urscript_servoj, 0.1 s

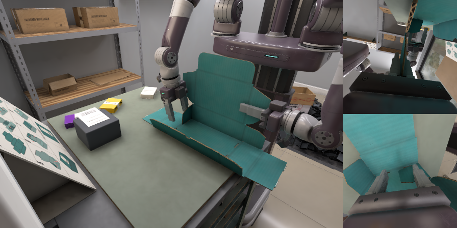R joints -4 34 61 56 18 37 -99, 439 -124 62, -12 18 -98, -99 2 13, 68. L joints 23 57 45 72 -116 -88 5, 362 99 147, -6 -100 -7, 100 -6 -1, 7. Torso joints 850. Base. Camera 925 315 449, -61 -60 -51, -70 71 1
servoj([-0.0630, 0.5885, 1.0592, 0.9819, 0.3086, 0.6489, -1.7342]) # right
rq_move(72) # right
servoj([0.3954, 1.0031, 0.7879, 1.2543, -2.0330, -1.5386, 0.0920]) # left
rq_move(237) # left
set_torso([0.850])
set_base([0.000, 0.000, 0.0000])

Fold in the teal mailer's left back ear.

servoj([-0.2036, 0.6691, 0.9679, 0.9562, 0.1607, 0.7155, -1.4707]) # right
servoj([0.4051, 1.0019, 0.8014, 1.2638, -2.0072, -1.5271, 0.0737]) # left
rq_move(255) # left
set_base([0.000, 0.000, 0.0004])
